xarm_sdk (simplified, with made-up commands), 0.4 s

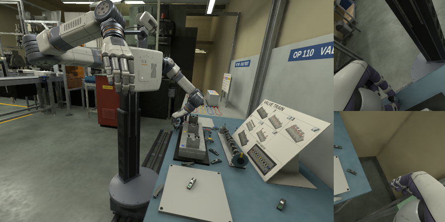R 545 -420 1207, 0 0 -100, 95 -30 0, 96, tips 15 -12 123, 21 106 124, 4 106 125, -13 107 122, -28 104 102. L 340 84 889, 0 -1 -100, 78 62 -1, 1, tips 15 -34 124, 17 -56 125, 6 -44 71, -10 -40 63, -21 -40 57. Base. Camera 939 -646 1270, -67 69 -28, 71 71 7
right.set_servo_cartesian([544.9, -420.0, 1206.8, 180.0, -0.1, 72.7])
right.set_gripper_position(850)
right.move_thumb(14.9, -12.1, 123.1)
right.move_index(21.1, 105.6, 124.2)
right.move_middle(4.0, 106.3, 125.3)
right.move_ring(-12.5, 106.7, 121.6)
right.move_little(-28.1, 104.4, 102.2)
left.set_servo_cartesian([339.5, 83.8, 889.4, -179.6, 0.6, 128.7])
left.set_gripper_position(6)
left.move_thumb(15.5, -34.5, 123.9)
left.move_index(16.7, -56.5, 125.1)
left.move_middle(6.4, -43.9, 71.1)
left.move_ring(-10.1, -40.3, 63.3)
left.move_little(-21.5, -39.6, 56.6)
base.move(0.0, 0.0, 0.0)

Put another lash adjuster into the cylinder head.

right.set_servo_cartesian([544.8, -420.0, 1206.9, 179.8, -0.1, 72.7])
left.set_servo_cartesian([342.1, 82.5, 930.9, -179.6, 0.6, 130.0])
left.set_gripper_position(0)
left.move_thumb(16.3, -45.1, 120.2)
left.move_index(17.7, -46.0, 121.7)
left.move_middle(6.5, -44.0, 66.2)
left.move_ring(-10.1, -40.3, 59.7)
left.move_little(-21.0, -40.2, 53.4)
base.move(-0.1, 0.1, 0.0)
